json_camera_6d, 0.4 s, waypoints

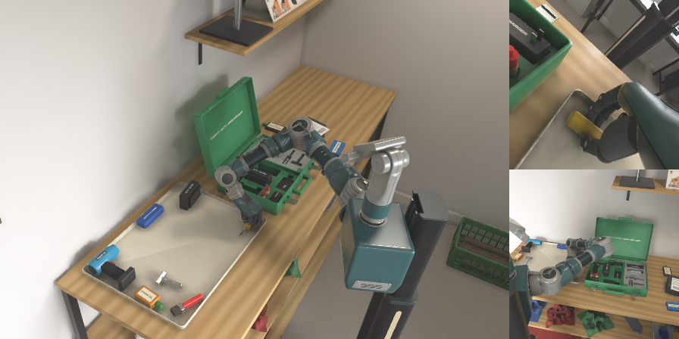R -17 200 1767, -7 78 62, 91 30 -27, 19, tips 15 30 125, 24 64 126, 6 63 126, -10 40 66, -22 39 60. Base. Camera 1284, 7 -78 -62
{"arm": {"position": [-0.017, 0.200, 1.767], "rotation": [0.403, -0.548, 0.733, 0.913, 0.303, -0.275], "gripper": 0.019, "thumb": [0.015, 0.030, 0.125], "index": [0.024, 0.064, 0.126], "middle": [0.006, 0.063, 0.126], "ring": [-0.010, 0.040, 0.066], "little": [-0.022, 0.039, 0.060]}, "base": [0.000, 0.000, 0.000]}

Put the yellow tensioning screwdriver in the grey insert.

{"arm": {"position": [-0.018, 0.199, 1.765], "rotation": [0.403, -0.548, 0.733, 0.913, 0.303, -0.275], "gripper": 0.001, "thumb": [0.017, 0.053, 0.116], "index": [0.023, 0.056, 0.122], "middle": [0.006, 0.054, 0.121], "ring": [-0.010, 0.040, 0.062], "little": [-0.020, 0.039, 0.056]}, "base": [0.000, 0.000, 0.000]}
